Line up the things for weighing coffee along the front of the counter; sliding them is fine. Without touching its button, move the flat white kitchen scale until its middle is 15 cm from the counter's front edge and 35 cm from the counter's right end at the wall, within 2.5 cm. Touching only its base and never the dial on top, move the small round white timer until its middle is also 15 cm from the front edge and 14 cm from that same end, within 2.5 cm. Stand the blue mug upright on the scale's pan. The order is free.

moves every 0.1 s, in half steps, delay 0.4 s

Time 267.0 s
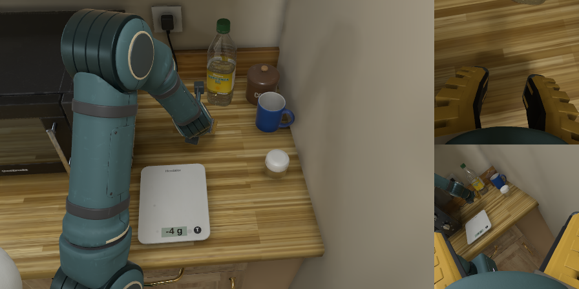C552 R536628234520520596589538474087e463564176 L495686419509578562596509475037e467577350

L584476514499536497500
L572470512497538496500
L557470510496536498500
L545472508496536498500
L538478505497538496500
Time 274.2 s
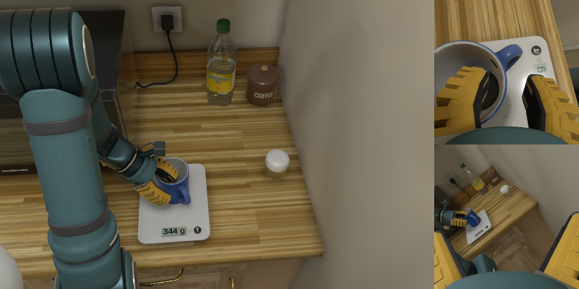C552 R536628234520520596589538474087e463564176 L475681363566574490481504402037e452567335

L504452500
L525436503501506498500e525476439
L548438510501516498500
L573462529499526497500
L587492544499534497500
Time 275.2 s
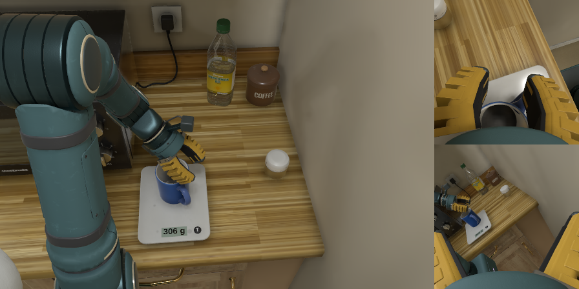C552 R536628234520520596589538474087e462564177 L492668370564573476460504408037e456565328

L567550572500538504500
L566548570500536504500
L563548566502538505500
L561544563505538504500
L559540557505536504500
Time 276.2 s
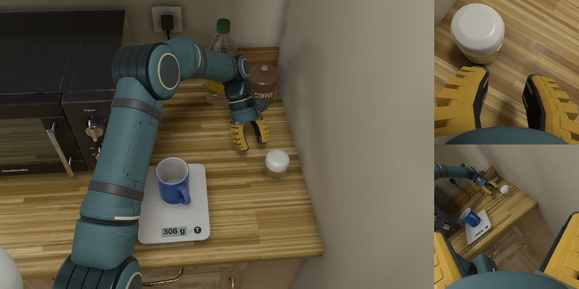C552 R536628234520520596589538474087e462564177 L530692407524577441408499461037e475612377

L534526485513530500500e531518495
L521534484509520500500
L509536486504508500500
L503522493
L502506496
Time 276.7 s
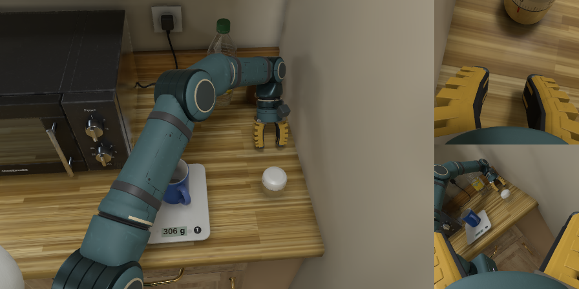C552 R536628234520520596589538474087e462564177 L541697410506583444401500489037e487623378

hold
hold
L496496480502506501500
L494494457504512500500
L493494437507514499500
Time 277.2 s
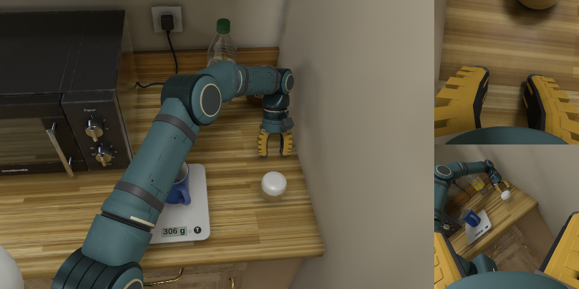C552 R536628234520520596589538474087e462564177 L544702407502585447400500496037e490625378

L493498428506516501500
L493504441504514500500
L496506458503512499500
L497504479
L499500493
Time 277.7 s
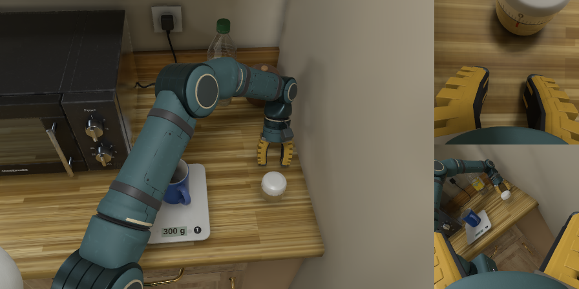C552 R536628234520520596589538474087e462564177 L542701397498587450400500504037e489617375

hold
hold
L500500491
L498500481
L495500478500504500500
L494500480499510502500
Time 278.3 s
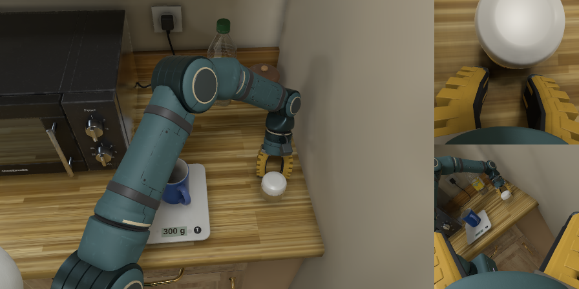C552 R536628234520520596589538474087e462564177 L541702389495588452401500511037e488610372

L492500480500516500500
L490500480500522500500
L486498478500526500500
L484498477500526500500e497492496
L485500480500524500500e496494498
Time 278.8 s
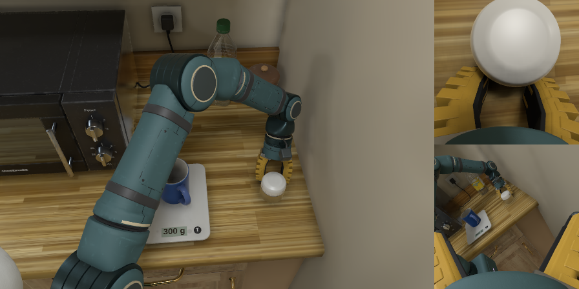C552 R536628234520520596589538474087e462564177 L541702385492587452401500516037e488608371

L485502484499522502500
L488500488499518502500
L491500491500514500500
L495500496
L499500497
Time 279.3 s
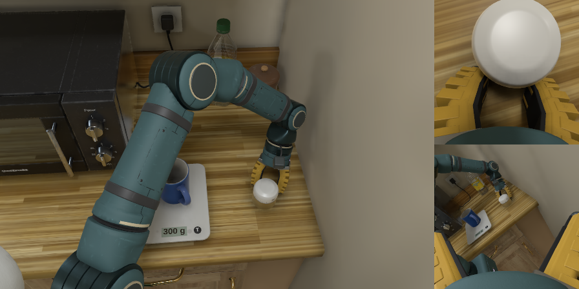C552 R536628234520520596589538474087e462564177 L537702380483588455406500535037e488606370

hold
hold
L502494514500492500500
L504484529500484500504
L503462535495474502500
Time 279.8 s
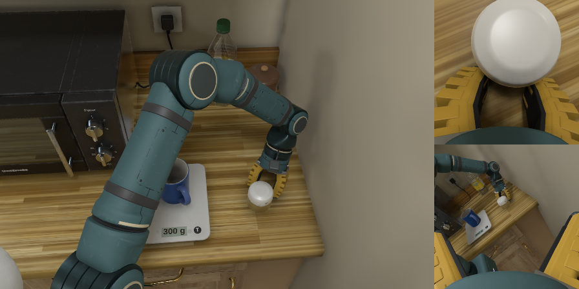C552 R536628234520520596589538474087e462564177 L535702378478587457411500545037e488605370

L501440530492470503514
L501422521488466503500
L502420505483466503513
L506428492480466504500
L510440480481466502514
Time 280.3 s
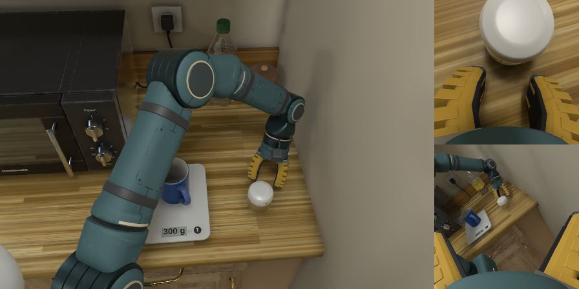C552 R536628234520520596589538474087e462564177 L536696383484586452405500532049e487605370

L512454475482468500500
L511460472485470499507
L509472478487478500500
L507482486491486500500
L503492493496492500500
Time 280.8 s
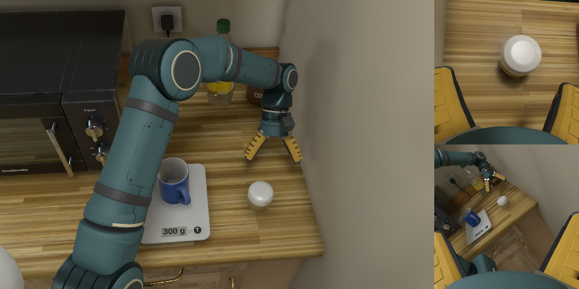C552 R536628234520520596589538474087e462564177 L538677381502577436400500497081e480597367

hold
hold
hold
hold
hold
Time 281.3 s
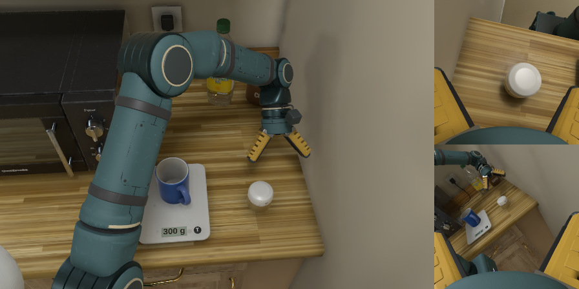C552 R536628234520520596589538474087e462564177 L539672378510572431401499485087e478594365

hold
hold
hold
hold
hold
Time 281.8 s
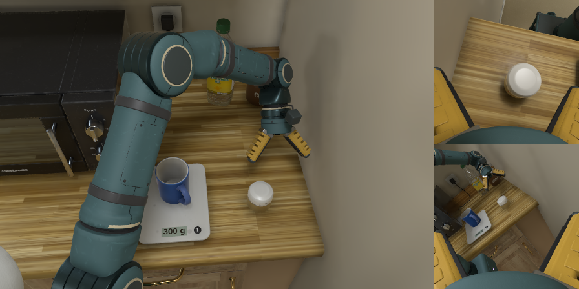C552 R536628234520520596589538474087e462564177 L539672378510572431401499485087e478594365

hold
hold
hold
hold
hold
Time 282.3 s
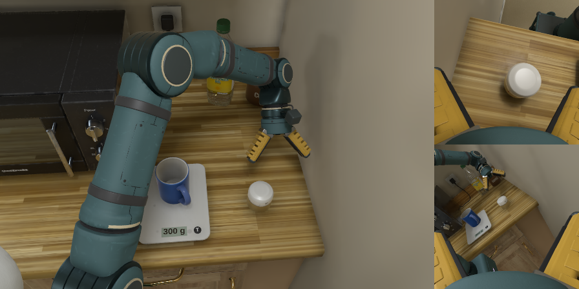C552 R536628234520520596589538474087e462564177 L539672378510572431401499485087e478594365

done
